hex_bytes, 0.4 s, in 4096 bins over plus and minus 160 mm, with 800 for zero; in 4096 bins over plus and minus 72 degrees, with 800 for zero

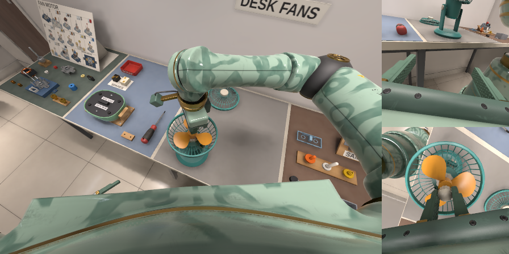R 4 392 224, 0 100 0, -28 0 96, 25. L -262 613 36, 80 7 59, 59 4 -80, 110. Base. Camera 623, 0 87 49, 100 0 0

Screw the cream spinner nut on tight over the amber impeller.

7F97F988D7FF8077FFFFE800800800800800800000800800800
